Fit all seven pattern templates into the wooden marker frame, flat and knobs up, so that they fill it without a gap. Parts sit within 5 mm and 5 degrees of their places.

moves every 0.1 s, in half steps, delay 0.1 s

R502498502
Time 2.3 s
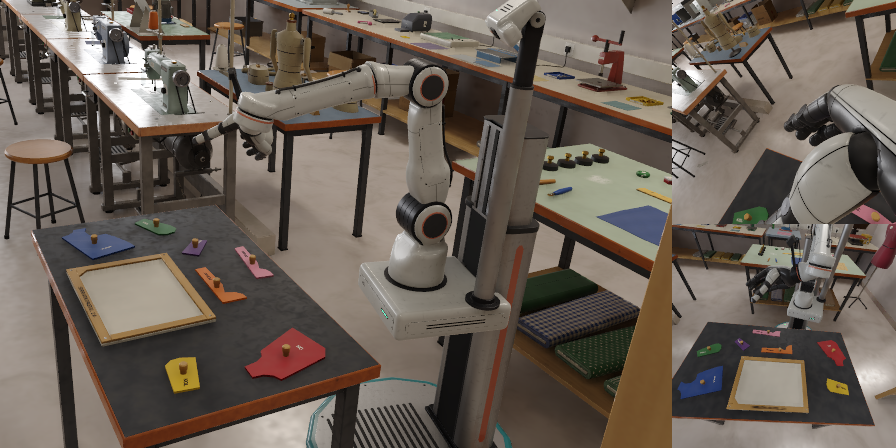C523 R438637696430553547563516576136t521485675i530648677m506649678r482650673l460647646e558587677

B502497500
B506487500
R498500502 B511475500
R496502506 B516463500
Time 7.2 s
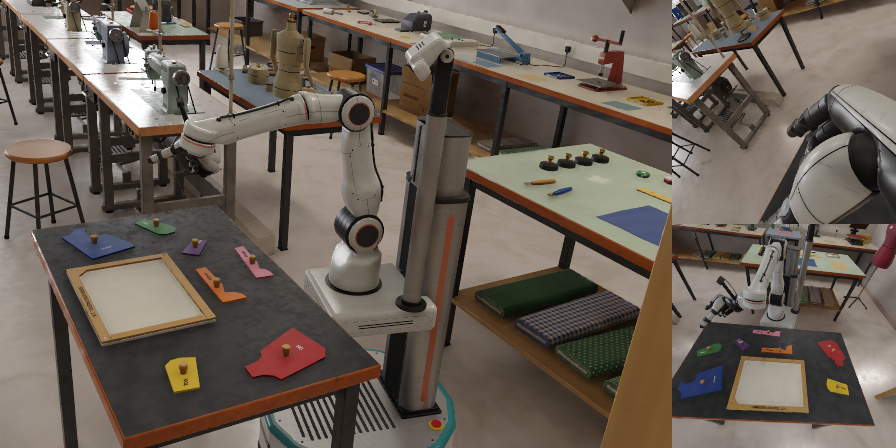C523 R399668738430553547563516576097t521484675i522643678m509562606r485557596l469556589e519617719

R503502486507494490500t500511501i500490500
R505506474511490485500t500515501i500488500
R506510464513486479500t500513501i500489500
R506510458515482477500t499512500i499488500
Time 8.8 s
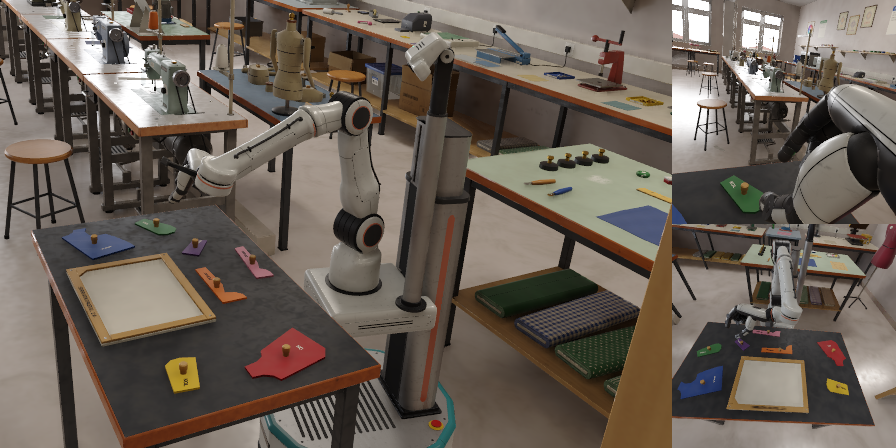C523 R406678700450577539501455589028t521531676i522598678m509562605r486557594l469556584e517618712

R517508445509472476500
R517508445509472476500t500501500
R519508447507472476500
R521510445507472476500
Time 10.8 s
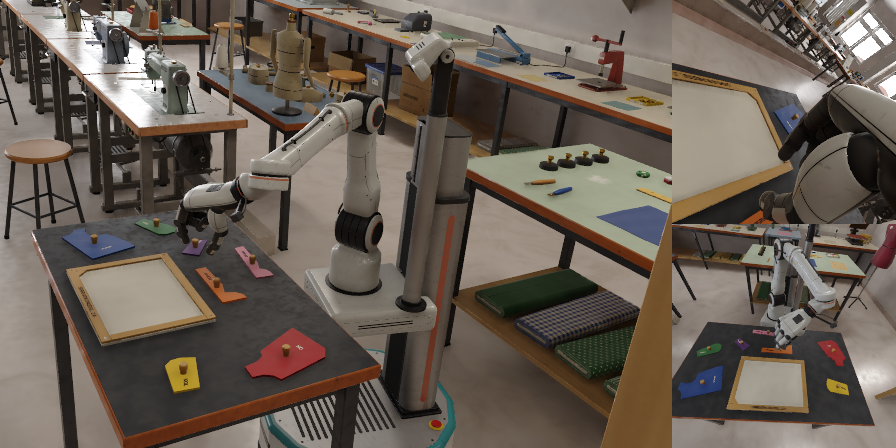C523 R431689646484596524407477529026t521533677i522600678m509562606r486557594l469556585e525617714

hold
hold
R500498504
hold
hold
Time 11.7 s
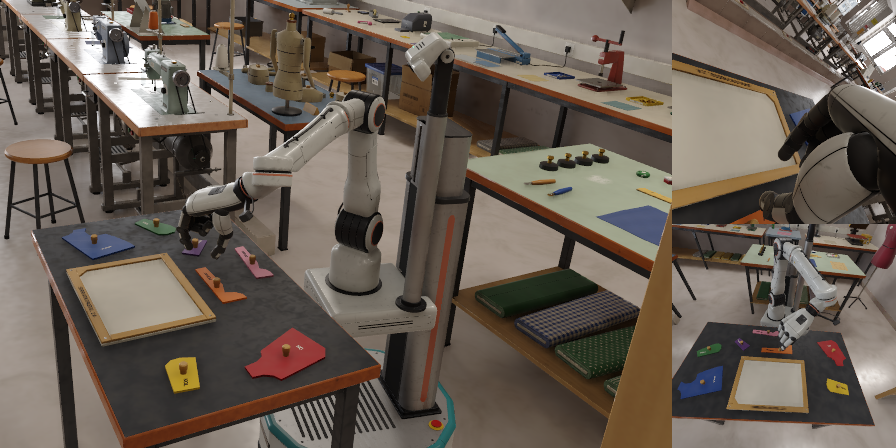C523 R436690639490597522402487513026t521533677i522600678m509562606r486557594l469556585e526617714

R535508452495466482500
R536506454495468482500
R538508456493468482500
R538508456491466482500
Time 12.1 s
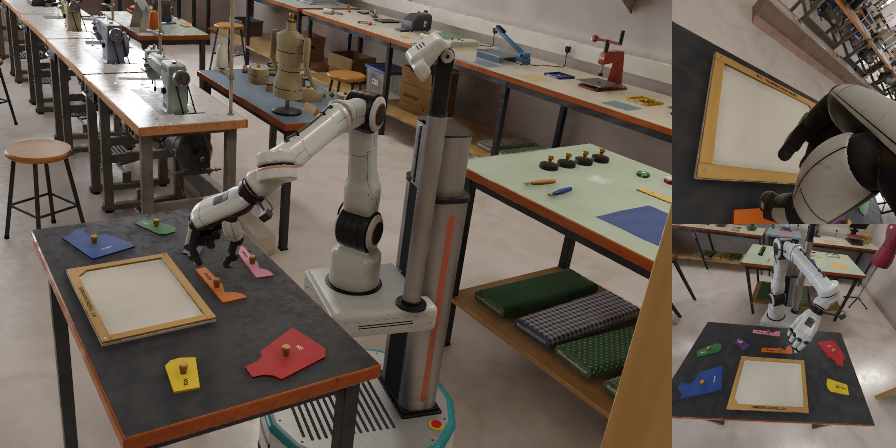C523 R444692628498598518401501488026t521533677i522600678m509562606r486557594l469556585e526617715

R536508458491466482500
R536506458491466483500
R538506460489468483500
R538506462489468483500
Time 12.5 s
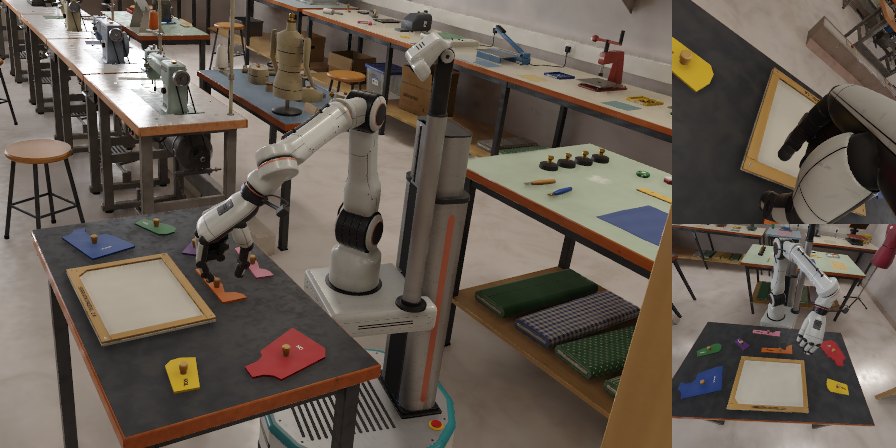C523 R453694618507599514408512463026t521533677i522600678m509562606r486557594l469556585e526617716

R536506464487466483500
R536508462487466483500
R536508464487468483500
R536508466487468483500
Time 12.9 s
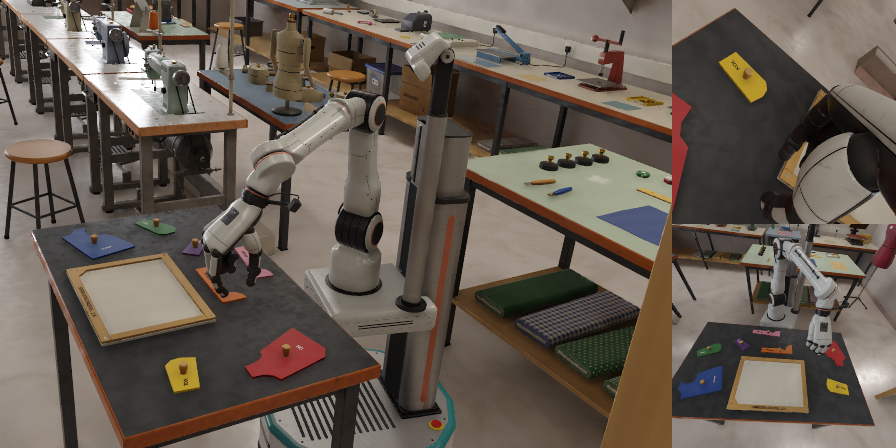C523 R461697609516598510422518440026t521533677i522600678m509562606r486557594l469556585e526617715

R536506466485468483500
R536506466483468485500
R536506468483468485500
R536506470483468485500
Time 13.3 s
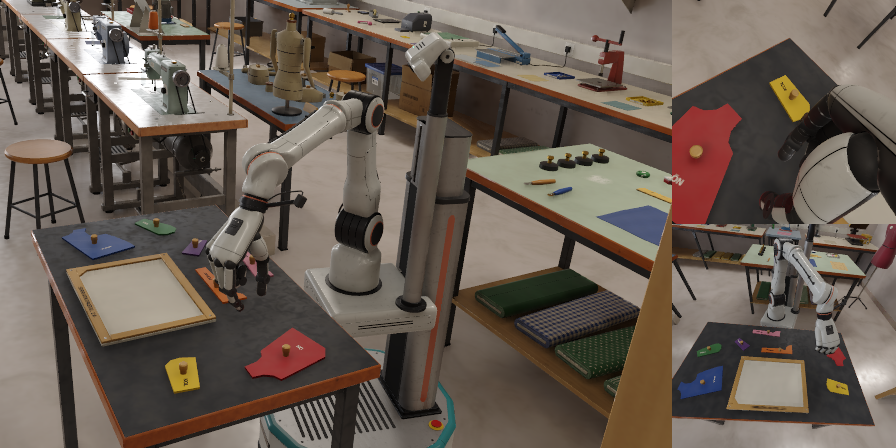C523 R470698601524597505442519421026t521533677i522600678m509562606r486557594l469556585e524617713

R534506470483468485500
R534508470483468485500
R534506472481470487500
R534506472481470487500
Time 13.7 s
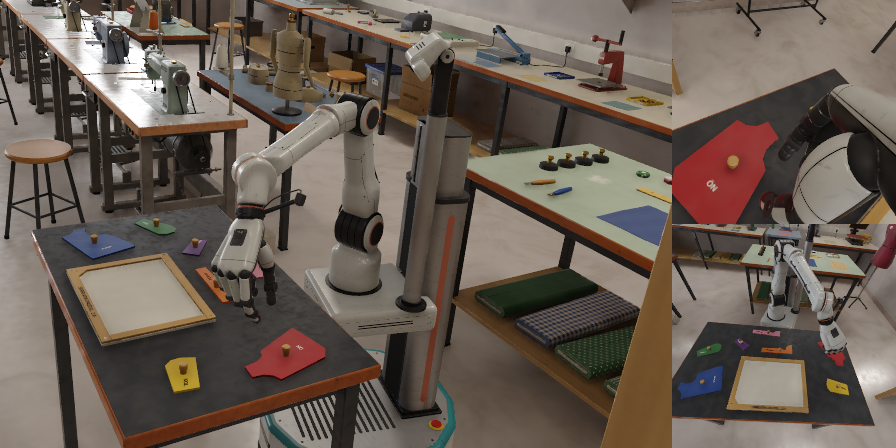C523 R478700593533595501465513407026t521533677i522600678m509562606r486557594l469556585e521618709

R533508474481470487500
R531510474481470487500
R527512477481474487500
R523514481483478489500
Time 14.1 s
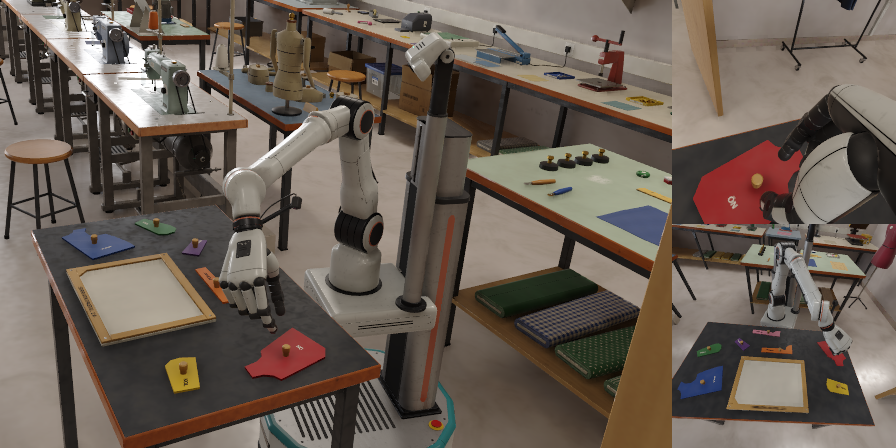C523 R485702587540592497487502401026t521533677i522600678m509562606r486557594l469556585e517620704

R517518487488484491500
R512516493492490494500
R506510498
R502502502
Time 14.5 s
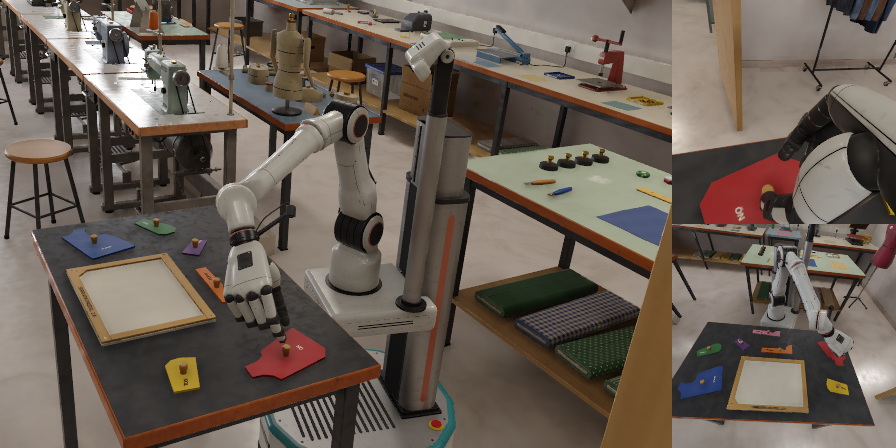C523 R488705584544590495496497400026t521533677i522600678m509562606r486557594l469556585e514621701

hold
hold
R506512504
R512526507t500503500i499497500
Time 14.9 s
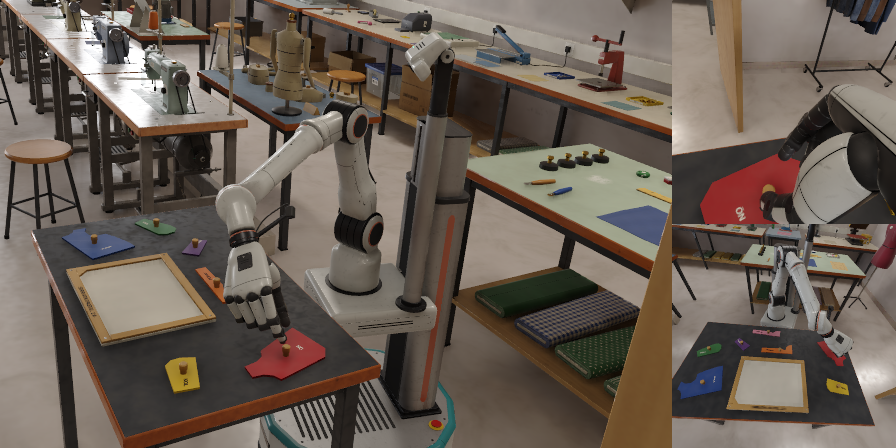C523 R488706585544589495496497400026t521533677i522600678m509562606r486557594l469556585e514621701

R510532505500498498500i500496499m500500499l501500499
R506534504t500505499i500494499m500500496r499500496l501500497
R502534504t500503500i500495500m500501500r499500500l500499500
R502526502t500508500i500491500m500500501
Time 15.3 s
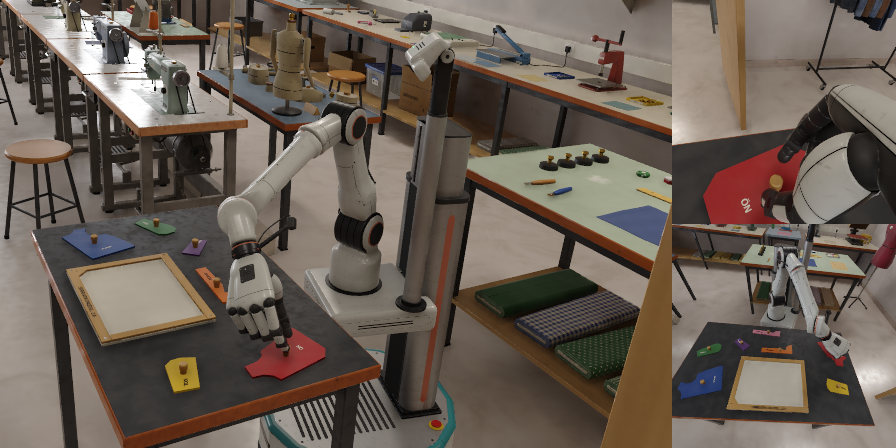C523 R490714585545589496497497400019t522538676i522594678m509562603r486557591l470556583e513622699

R500518502t499509500i500489500r500500502
R500510502t500510500i501489500m500500501
R500504502t500509500i500496500
Rt500502500i500501500
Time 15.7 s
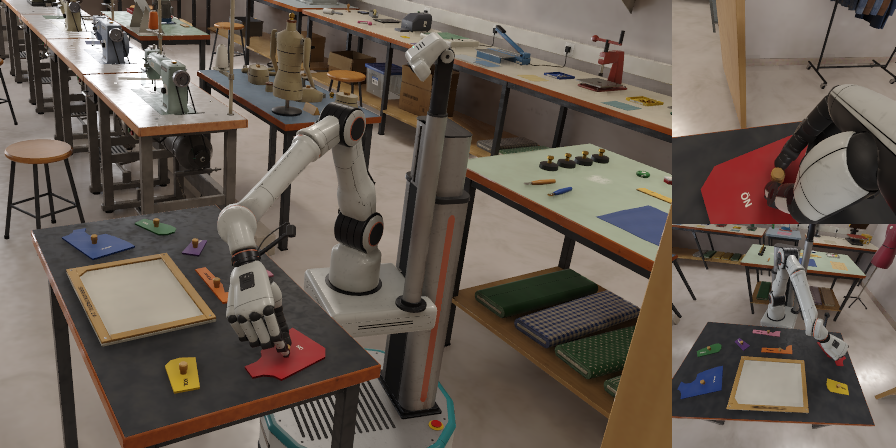C523 R490717585545589495496497400003t521548677i522583678m509562605r486557593l469555584e512622698

Rt500500499i500497499
Rt500502498i501492498m500500496r500501497l501501497
Rt500503499r500500496l501501496
Rt501505499m500500495r500500496
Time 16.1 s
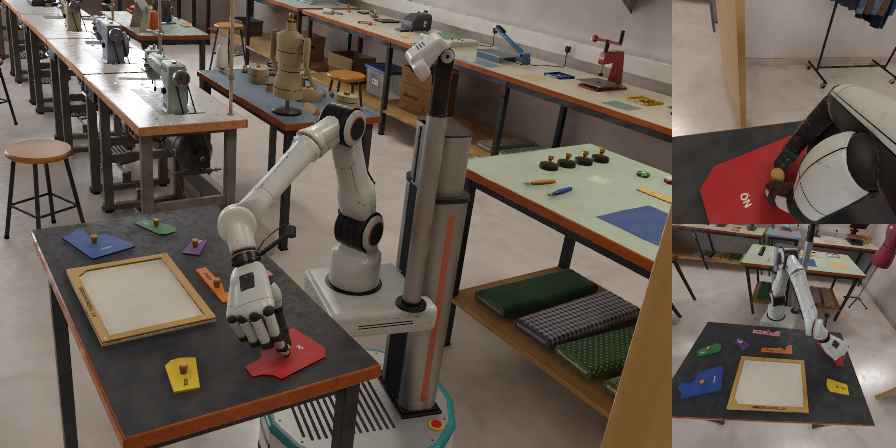C523 R490717585545589495496497400003t521547676i523581678m509562602r486557591l470556582e512622698

Ri501496499m500500495r500500496l501501496
Rr500501496
Rt500505499m500500496r500501496l501501497
Rm500500496r500501496l500501497
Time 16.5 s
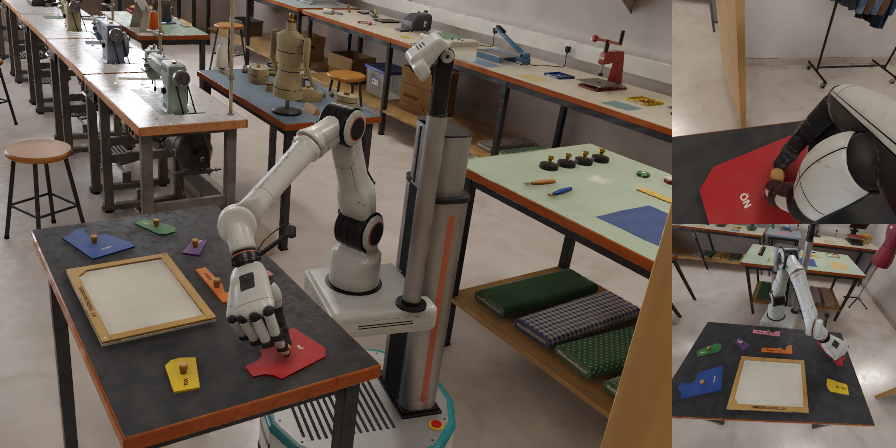C523 R490717585545589495496497400003t522547676i523581678m509562597r486558586l470557578e512622698

R502494502
R502486502t500506499i500495499m500500496r500501497l500501497
R500474502
R500458502i501494498m500501498r499502498
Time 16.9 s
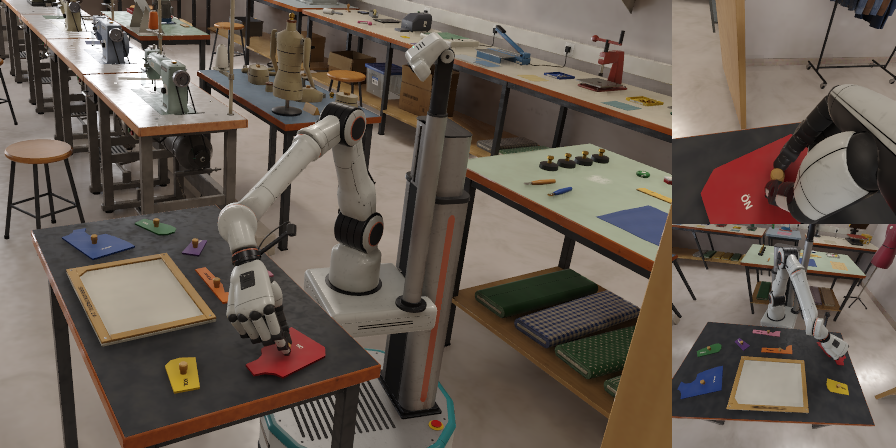C523 R490715585545589495496497400003t521548677i522582678m509563592r486559582l469558574e513622699

R496454504498504500500
R488462507500510500500
R477470513500518500500
R467470516500528500500
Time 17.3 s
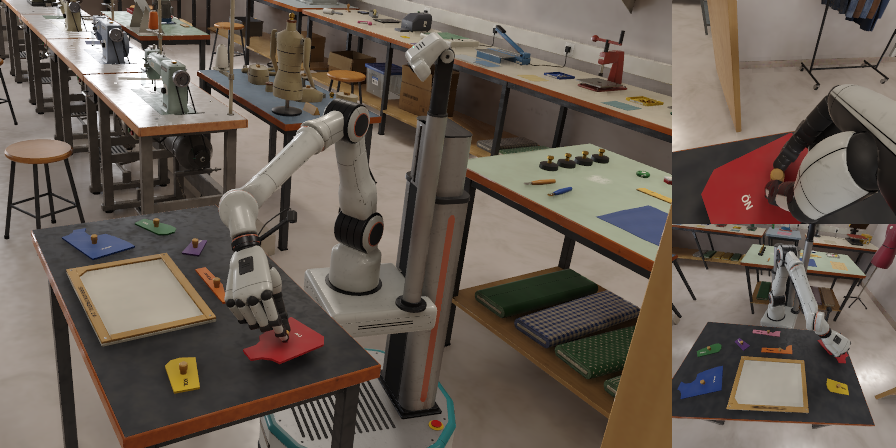C523 R487707586545589492489496401004t521547677i523581678m509564592r485560581l469559574e516620703

R459478520500534500500
R457488522500536500500
R457496522500536500500
R455498522500536502500t502507498i500495499
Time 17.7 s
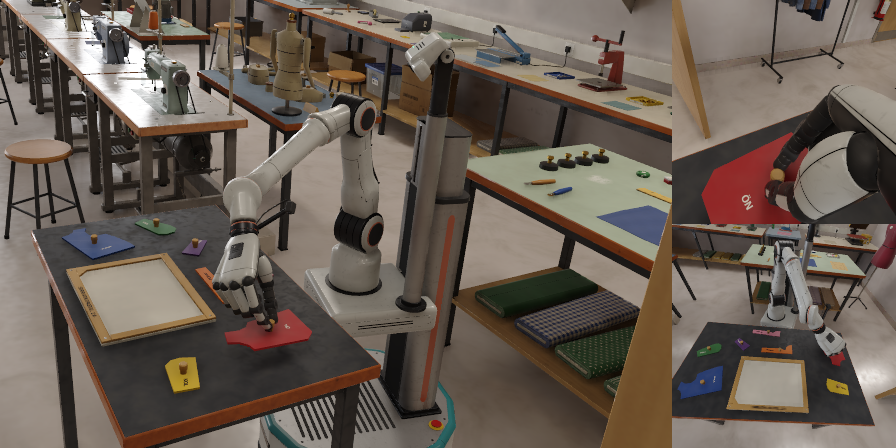C523 R478704590542589480463497407004t521547677i523581678m509564592r485560581l469559574e520618711

R455498524500536502500
R457498524500536502500
R457498524500536502500
R457498526500538502500
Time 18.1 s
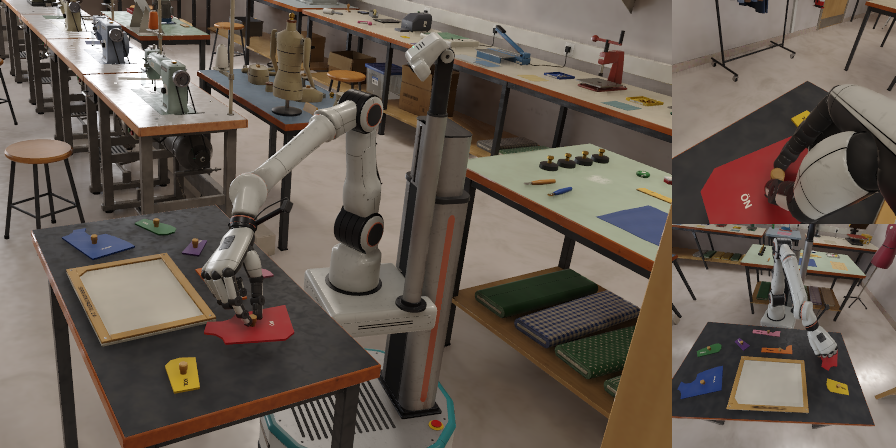C523 R467704594535588469439496421003t522548676i522582679m509564592r485560581l469559574e525617717

R457498526502538502500
R457496526502536502500
R459498526502534502500
R461500526502534502500
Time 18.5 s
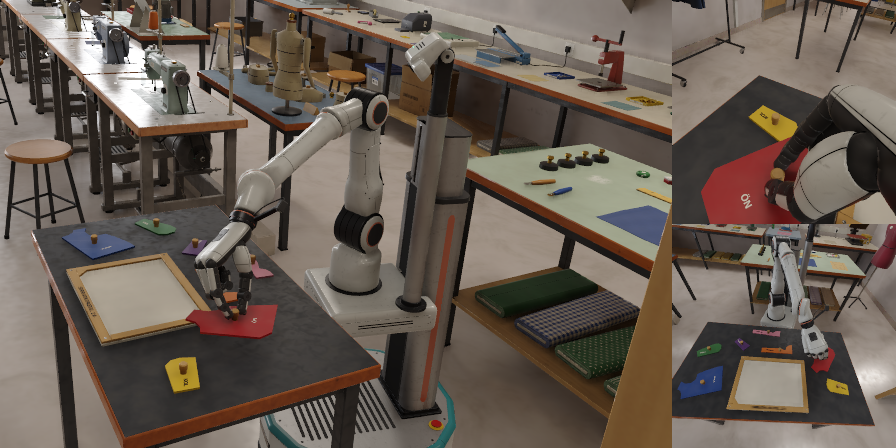C523 R458704599525589461420497440003t522548676i522582679m509564592r485560581l469559574e528616721

R463498522500532502500
R467496520500528502500
R469500520502526500500
R469500520502526500500
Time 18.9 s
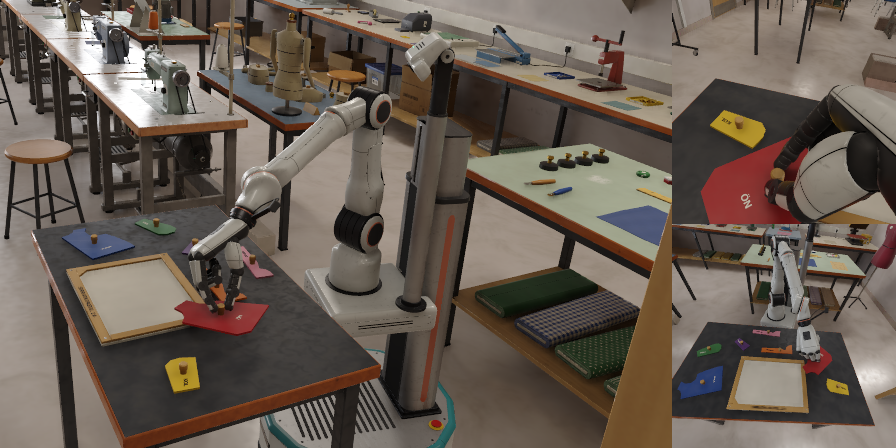C523 R450704603517588456408497460003t522548676i522582679m509564592r485560581l469559574e530616723

R471498521502526502500
R471498521502526502500
R469498520502528502500
R465498522502530500500
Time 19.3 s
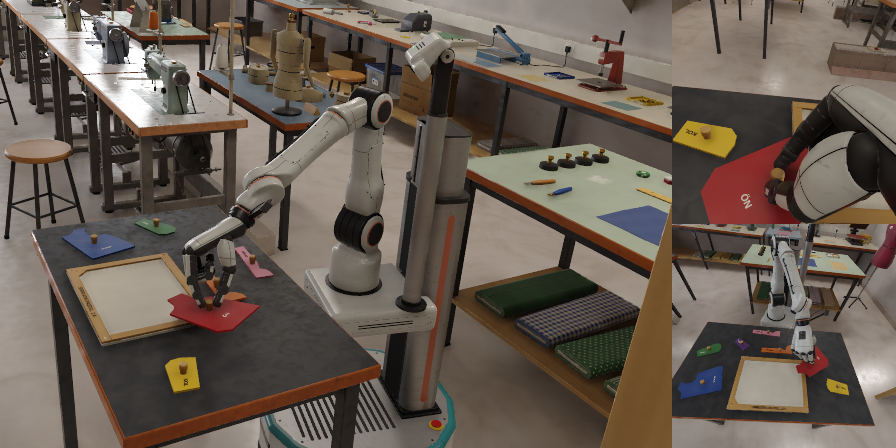C523 R442704607507589454402497479003t522548676i522582679m509564592r485560581l469559574e530616723

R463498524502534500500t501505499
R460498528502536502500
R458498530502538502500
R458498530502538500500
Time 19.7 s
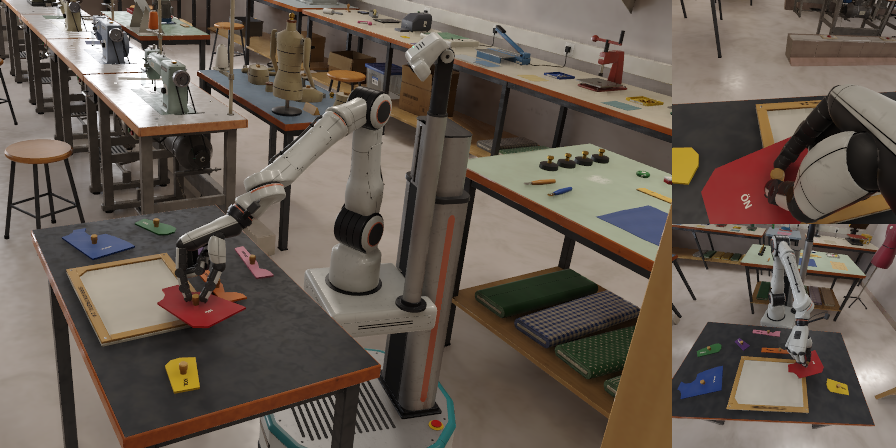C523 R433704613495589454400498506004t522548677i522582678m509564592r485560581l469559574e529616722

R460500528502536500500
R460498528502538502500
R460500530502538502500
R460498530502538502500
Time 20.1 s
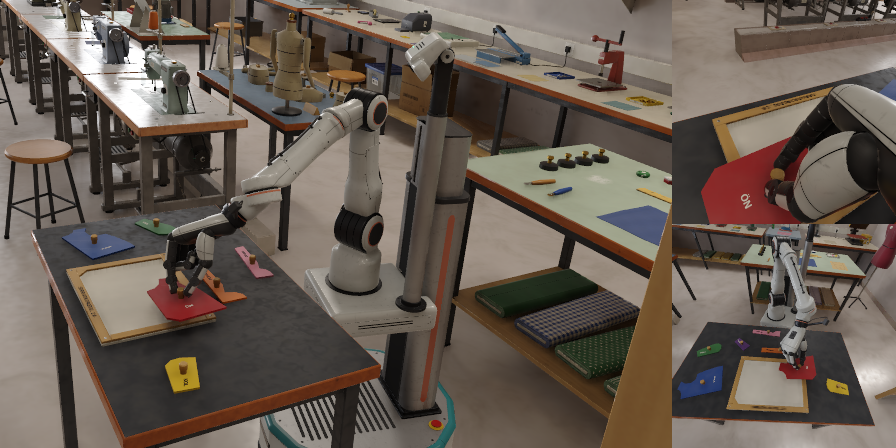C523 R424704619483589457406498533004t522548677i522582678m509564592r485560581l469559574e526617718

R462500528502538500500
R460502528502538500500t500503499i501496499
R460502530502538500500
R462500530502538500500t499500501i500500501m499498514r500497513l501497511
